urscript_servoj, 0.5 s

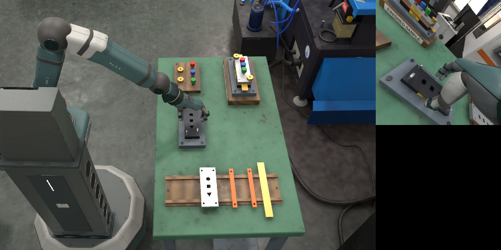R joints 88 12 119 12 -2, 89 -513 56, -2 0 -100, 5 -100 0, 64, tips 15 7 124, 24 87 126, 7 86 126. Torso joints 483. Base. Camera -786 -507 1171, 60 1 -80, 2 -100 1
servoj([1.5420, 0.2145, 2.0751, 0.2056, -0.0292])
rq_move(84)
set_thumb([0.015, 0.007, 0.124])
set_index([0.024, 0.087, 0.126])
set_middle([0.007, 0.086, 0.126])
set_torso([0.483])
set_base([0.000, 0.000, 0.0000])

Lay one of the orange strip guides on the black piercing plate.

servoj([1.5276, 0.4271, 1.7075, 0.3565, -0.0130])
rq_move(183)
set_thumb([0.015, 0.027, 0.125])
set_index([0.024, 0.069, 0.126])
set_middle([0.006, 0.068, 0.126])
set_base([0.000, 0.000, 0.0005])
